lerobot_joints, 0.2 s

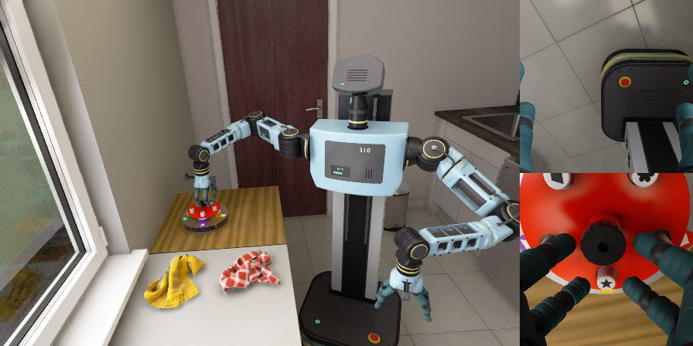R joints 82 134 -93 112 92 -80 151, 171 -593 812, 0 0 -100, -99 -13 0, 40, tips 18 -29 131, 19 27 131, -19 21 129, -19 -21 128. L joints 42 53 -60 118 -119 93 -33, 390 197 718, 0 0 -100, 0 -100 0, 112, tips 19 66 131, 19 -66 131, -19 -66 131, -19 66 131. Torso joints 578. Base. Camera 1167 157 1493, -81 -40 -42, -41 91 -8
{"right_j1.pos": 82.3, "right_j2.pos": 133.6, "right_j3.pos": -93.4, "right_j4.pos": 112.0, "right_j5.pos": 91.7, "right_j6.pos": -79.6, "right_j7.pos": 150.6, "right_grip.pos": 35, "right_thumb_x.pos": 18.4, "right_thumb_y.pos": -29.0, "right_thumb_z.pos": 130.8, "right_index_x.pos": 18.6, "right_index_y.pos": 26.8, "right_index_z.pos": 131.2, "right_middle_x.pos": -18.6, "right_middle_y.pos": 20.5, "right_middle_z.pos": 128.6, "right_ring_x.pos": -18.6, "right_ring_y.pos": -20.7, "right_ring_z.pos": 128.4, "left_j1.pos": 41.8, "left_j2.pos": 53.0, "left_j3.pos": -60.4, "left_j4.pos": 118.3, "left_j5.pos": -118.9, "left_j6.pos": 92.7, "left_j7.pos": -32.8, "left_grip.pos": 100, "left_thumb_x.pos": 18.6, "left_thumb_y.pos": 66.1, "left_thumb_z.pos": 131.0, "left_index_x.pos": 18.6, "left_index_y.pos": -66.1, "left_index_z.pos": 131.0, "left_middle_x.pos": -18.6, "left_middle_y.pos": -66.1, "left_middle_z.pos": 131.0, "left_ring_x.pos": -18.6, "left_ring_y.pos": 66.1, "left_ring_z.pos": 131.0, "t1.pos": 578.4, "forward.pos": 0.0, "left.pos": 0.0, "turn_left.pos": 0.0}

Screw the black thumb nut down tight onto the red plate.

{"right_j1.pos": 83.1, "right_j2.pos": 135.1, "right_j3.pos": -93.8, "right_j4.pos": 111.7, "right_j5.pos": 91.4, "right_j6.pos": -80.3, "right_j7.pos": 117.4, "right_grip.pos": 35, "right_thumb_x.pos": 18.4, "right_thumb_y.pos": -28.1, "right_thumb_z.pos": 130.8, "right_index_x.pos": 18.6, "right_index_y.pos": 28.1, "right_index_z.pos": 131.1, "right_middle_x.pos": -18.6, "right_middle_y.pos": 27.1, "right_middle_z.pos": 131.0, "right_ring_x.pos": -18.6, "right_ring_y.pos": -27.4, "right_ring_z.pos": 130.9, "left_j1.pos": 41.8, "left_j2.pos": 53.0, "left_j3.pos": -60.4, "left_j4.pos": 118.3, "left_j5.pos": -118.9, "left_j6.pos": 92.7, "left_j7.pos": -32.8, "left_grip.pos": 100, "left_thumb_x.pos": 18.6, "left_thumb_y.pos": 66.1, "left_thumb_z.pos": 131.0, "left_index_x.pos": 18.6, "left_index_y.pos": -66.2, "left_index_z.pos": 131.0, "left_middle_x.pos": -18.6, "left_middle_y.pos": -66.2, "left_middle_z.pos": 131.0, "left_ring_x.pos": -18.6, "left_ring_y.pos": 66.2, "left_ring_z.pos": 131.0, "t1.pos": 578.6, "forward.pos": -0.1, "left.pos": 0.0, "turn_left.pos": 0.0}
